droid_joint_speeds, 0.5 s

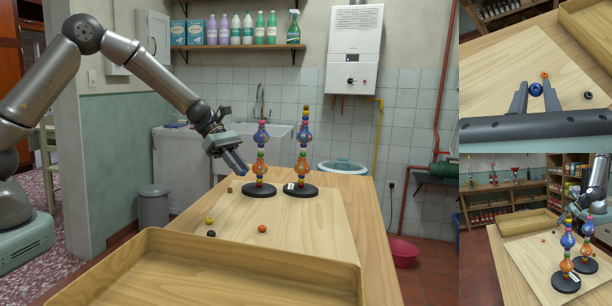R joints 46 31 -1 98 -67 48 -68, 335 -548 158, -29 -71 -64, -92 38 0, 22. Torso joints 508. Camera -515 -803 406, 92 32 -22, 33 -94 2

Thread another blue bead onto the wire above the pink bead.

[-0.03, -0.09, 0.20, -0.40, 0.23, 0.09, -0.68, 0.89, 0.000]
